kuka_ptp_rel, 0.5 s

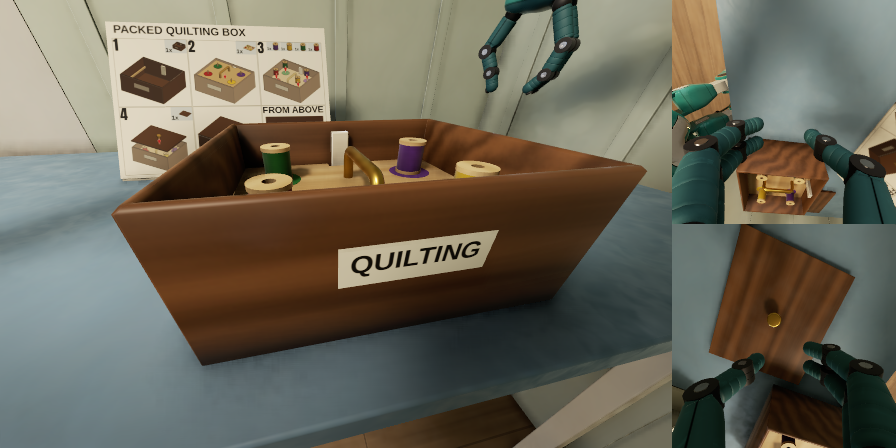R joints 84 105 -56 98 -77 91 6, 449 -487 166, 1 -4 -100, -98 -20 -1, 42, tips 0 -30 146, 12 29 146, -12 29 147. L joints 85 72 -33 115 -74 100 56, 434 187 190, -5 -26 -96, 99 -16 0, 44, tips 0 31 146, 12 -30 147, -12 -30 147. Torso joints 409. Base. Head -25 32. Camera 180 -38 159, 77 -37 -52, -43 -90 0

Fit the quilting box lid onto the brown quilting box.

R: PTP_REL {A1 5.19, A2 -0.86, A3 -9.33, A4 -8.81, A5 1.53, A6 -1.56, A7 14.19}
R: GRIP(42.0)
L: PTP_REL {A1 0.26, A2 0.10, A3 0.14, A4 0.04, A5 0.18, A6 0.14, A7 0.11}
L: GRIP(43.8)
SET_torso({t1 -1.2})
